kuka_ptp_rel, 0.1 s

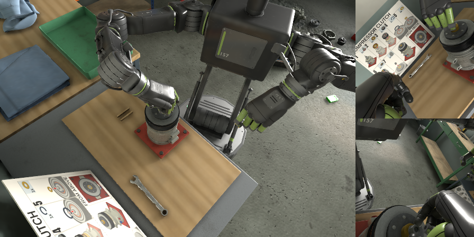R joints 101 41 -79 78 132 -98 -68, 453 -164 199, -1 2 -100, -44 90 2, 3, tips 18 35 107, 18 62 108, 7 44 74, -10 40 66, -21 39 60. L joints 121 46 -88 112 101 -71 31, 424 94 245, 0 -1 -100, -77 64 -1, 21, tips 16 -22 106, 17 -72 108, 6 -44 74, -10 -40 66, -21 -39 59. Torso joints 282. Camera 811 -13 799, -49 -13 -86, -37 93 7

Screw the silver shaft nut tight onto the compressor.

R: GRIP(1.9)
R: SET_thumb({thumb_x 0.0, thumb_y -1.8, thumb_z -1.0})
R: SET_index({index_x 0.5, index_y -2.6, index_z -0.8})
L: GRIP(21.6)
